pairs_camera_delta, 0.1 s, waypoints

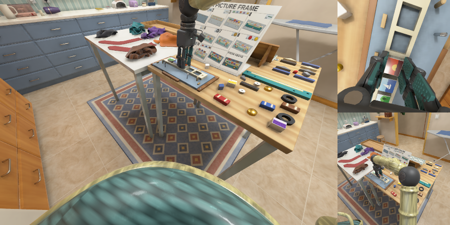R 82 -267 604, 0 67 74, -74 50 -45, 32. Base. Camera 1135, 0 -67 -74

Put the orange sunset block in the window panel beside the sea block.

position x=-1 y=+0 z=+1 rotation rx=-0.1 ry=-0.4 rz=-0.3 grip=+10 | base forward=+0 left=+0 turn_left=+0.0
